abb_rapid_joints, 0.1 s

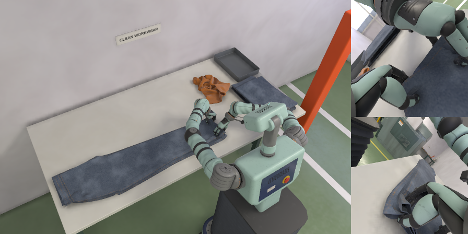R joints 56 51 -48 104 112 -69 -21, 463 -78 16, 0 13 -99, 0 99 13, 30, tips 12 18 104, 18 60 105, 3 60 106. L joints 92 16 -77 49 126 -70 -27, 574 -79 13, 0 14 -99, 0 99 14, 20, tips 13 -25 103, 18 -56 104, 3 -59 104. Torso joints 192. Base. Camera -416 841 1554, 55 -37 -75, -52 -85 3
T_ROB_R: MoveAbsJ [56.0,51.1,-48.1,104.4,112.5,-68.6,-21.2], vmax, fine, tool0;
T_ROB_R: g_MoveTo 30.0;
T_ROB_R: Set_thumb [12.2,17.7,104.5];
T_ROB_R: Set_index [17.5,60.2,105.4];
T_ROB_R: Set_middle [3.1,60.4,105.6];
T_ROB_L: MoveAbsJ [92.2,15.9,-76.6,48.6,125.7,-70.0,-26.8], vmax, fine, tool0;
T_ROB_L: g_MoveTo 20.1;
T_ROB_L: Set_thumb [13.4,-25.1,103.1];
T_ROB_L: Set_index [17.6,-56.0,104.4];
T_ROB_L: Set_middle [3.5,-59.5,104.3];
Set_torso [192.5];
Set_base [0.0,0.0,0.0];

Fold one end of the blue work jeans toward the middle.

T_ROB_R: MoveAbsJ [55.7,50.9,-48.1,103.9,112.5,-68.5,-21.9], vmax, fine, tool0;
T_ROB_R: g_MoveTo 28.2;
T_ROB_R: Set_thumb [13.5,19.6,104.3];
T_ROB_R: Set_index [17.6,59.1,105.4];
T_ROB_R: Set_middle [3.0,58.8,104.7];
T_ROB_L: MoveAbsJ [92.1,15.7,-76.7,48.1,125.6,-70.2,-27.0], vmax, fine, tool0;
T_ROB_L: g_MoveTo 21.6;
T_ROB_L: Set_thumb [13.4,-24.1,104.0];
T_ROB_L: Set_index [17.6,-56.9,105.4];
T_ROB_L: Set_middle [3.5,-59.1,105.3];
Set_base [0.0,-0.1,0.0];
